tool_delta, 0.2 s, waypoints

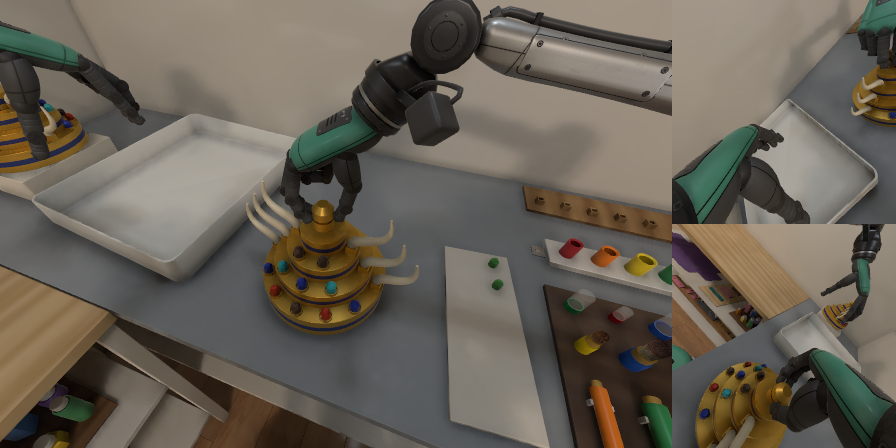R -14 248 263, 0 100 0, -100 0 9, 24, tips 16 26 125, 23 66 125, 6 65 124, -9 40 63, -21 39 57. L -326 181 346, 0 100 0, -57 0 -82, 96, tips 15 12 123, 21 -106 124, 4 -106 125, -13 -107 122, -28 -104 102. Base. Head -3 31. Camera 405, 1 72 70, 100 -1 0

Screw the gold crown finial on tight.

R500501498500500500507t499496500i500506501m500507501r499500501l500500502 L500500500 B500500500
